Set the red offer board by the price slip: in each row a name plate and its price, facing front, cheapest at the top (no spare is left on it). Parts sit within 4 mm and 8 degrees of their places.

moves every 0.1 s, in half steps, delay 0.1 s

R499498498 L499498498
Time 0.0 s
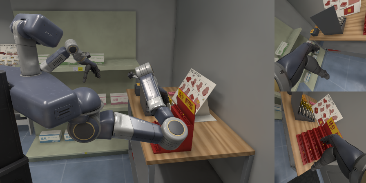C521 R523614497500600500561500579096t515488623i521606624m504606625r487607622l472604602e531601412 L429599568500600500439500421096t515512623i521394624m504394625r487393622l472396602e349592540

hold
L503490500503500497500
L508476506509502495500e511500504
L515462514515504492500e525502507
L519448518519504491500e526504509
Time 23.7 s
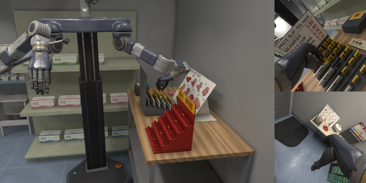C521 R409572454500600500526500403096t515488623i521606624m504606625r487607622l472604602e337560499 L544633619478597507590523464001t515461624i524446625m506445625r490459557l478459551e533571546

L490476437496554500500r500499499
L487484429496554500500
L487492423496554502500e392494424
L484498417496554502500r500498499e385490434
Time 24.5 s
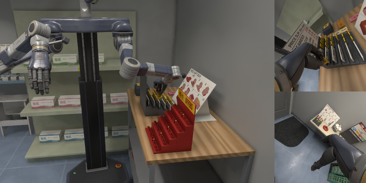C521 R409572454500600500526500403096t515488623i521606624m504606625r487607622l472604602e337560499 L538630586486598517538521410001t515461624i524446625m506445625r490457556l478459551e490570519

L467506403498554500500e366490502
L469508400496554500500e373488514
L467510401496554500500e384490525
L467512401496554500500e396494532
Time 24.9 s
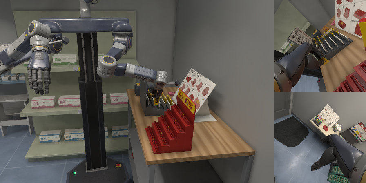C521 R409572454500600500526500403096t515488623i521606624m504606625r487607622l472604602e337560499 L531632564494598520498520402001t515461624i524446625m506445625r490457556l478459551e461567519

L469514402496554500500e411496536
L473518404496554500500e427500537
L475522406496554500500e441504536
L477524408496554502500e453508532
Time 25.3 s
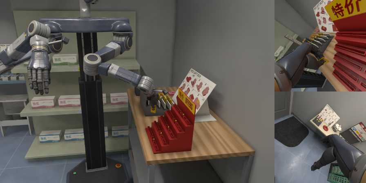C521 R409572454500600500526500403096t515488623i521606624m504606625r487607622l472604602e337560499 L524636540503598518454517413001t515461624i524446625m506445625r490457556l478459551e438567529

L484524411496554502500e463510530
L492526414496554500500e474514526
L496528418494554501500e480516524
L503530423494556501500e488518519
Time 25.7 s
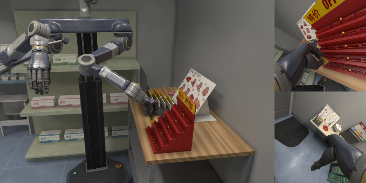C521 R409572454500600500526500403096t515488623i521606624m504606625r487607622l472604602e337560499 L522641522508599514426515434001t515461624i524446625m506445625r490457556l478459551e432569534

L507532427494554501500t502490497e493520515
L510532433494550501500e501520508
L513532441494546501500e506520503
L514530455494538501500e510516501
